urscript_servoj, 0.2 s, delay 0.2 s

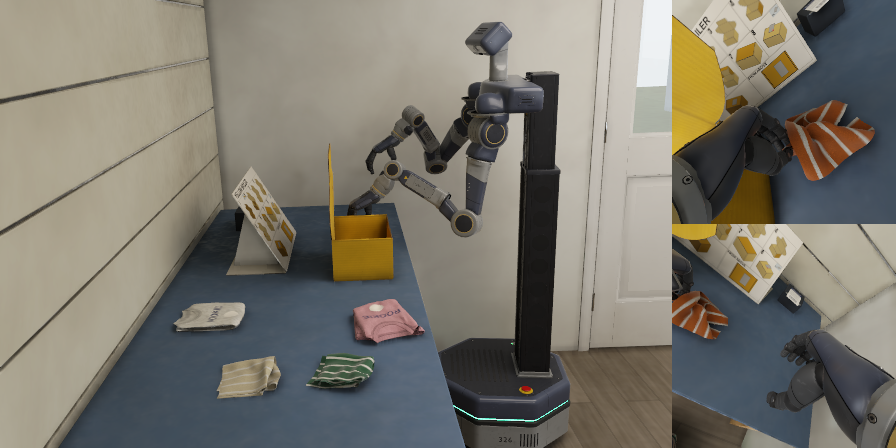R joints 39 49 -60 123 30 -104 38, 448 -133 202, 5 1 -100, 99 14 5, 60, tips 15 9 124, 21 84 125, 4 84 125, -13 85 122, -28 86 110. L joints 21 17 -39 104 -8 -81 28, 512 151 63, 7 1 -100, -99 -15 -7, 1, tips 16 -42 122, 21 -58 125, 4 -57 124, -12 -54 121, -28 -56 109. Torso joints 577. Base. Camera 270 2323 728, 14 -95 -29, -99 -13 -4
servoj([0.6823, 0.8577, -1.0465, 2.1547, 0.5277, -1.8141, 0.6600]) # right
rq_move(97) # right
set_thumb([0.015, 0.009, 0.124]) # right
set_index([0.021, 0.084, 0.125]) # right
set_middle([0.004, 0.084, 0.125]) # right
set_ring([-0.013, 0.085, 0.122]) # right
set_little([-0.028, 0.086, 0.110]) # right
servoj([0.3711, 0.3005, -0.6870, 1.8225, -0.1405, -1.4152, 0.4860]) # left
rq_move(253) # left
set_thumb([0.016, -0.042, 0.122]) # left
set_index([0.021, -0.058, 0.125]) # left
set_middle([0.004, -0.057, 0.124]) # left
set_ring([-0.012, -0.054, 0.121]) # left
set_little([-0.028, -0.056, 0.109]) # left
set_torso([0.577])
set_base([0.000, 0.000, 0.0000])

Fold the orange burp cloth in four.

rq_move(95) # right
set_ring([-0.013, 0.084, 0.122]) # right
servoj([0.3537, 0.3270, -0.6841, 1.8985, -0.1375, -1.4833, 0.4799]) # left
rq_move(255) # left
set_thumb([0.016, -0.046, 0.120]) # left
set_index([0.021, -0.053, 0.123]) # left
set_middle([0.004, -0.056, 0.124]) # left
set_little([-0.027, -0.056, 0.109]) # left
set_base([0.000, 0.000, -0.0001])
